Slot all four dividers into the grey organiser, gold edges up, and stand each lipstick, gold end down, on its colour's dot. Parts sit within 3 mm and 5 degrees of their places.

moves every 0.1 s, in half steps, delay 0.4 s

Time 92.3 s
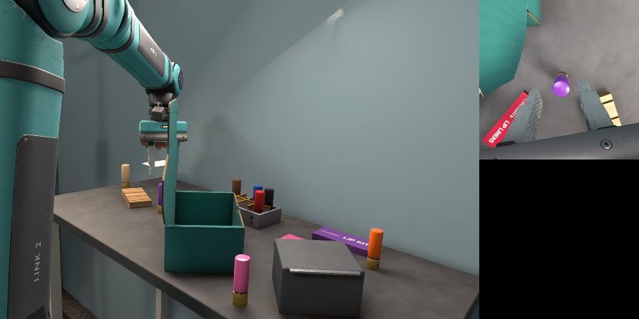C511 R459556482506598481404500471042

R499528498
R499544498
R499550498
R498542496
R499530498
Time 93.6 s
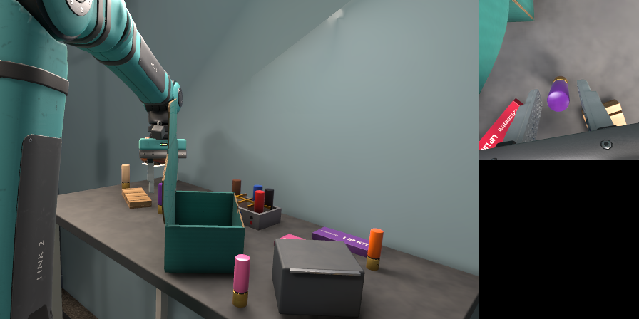C511 R459567482505598481404500471038

R501498497500500500495
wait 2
R501478497
R501456497
R507420501
R515394504502498499500
R532388512503496501500
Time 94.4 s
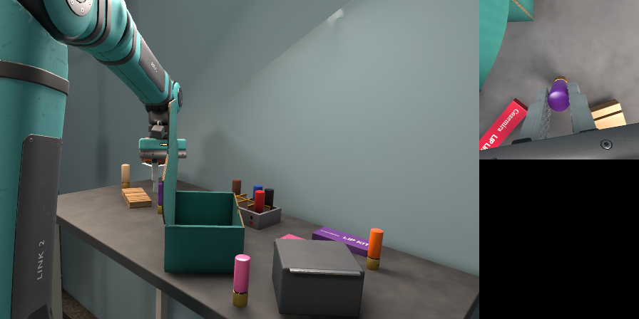C511 R459567482505598481404499471021

R550400517503494501500
R577424524503492501500
R603444527503488501500
R625462522502482499500
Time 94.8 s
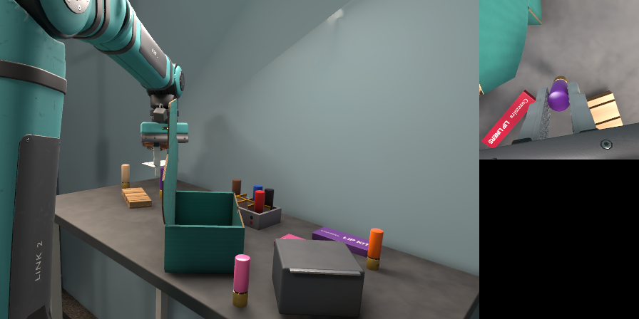C511 R460555483505598481404500471021

R637474509500480500500
R643488500499478498500
R645498494499478498500
R636508494498480496500
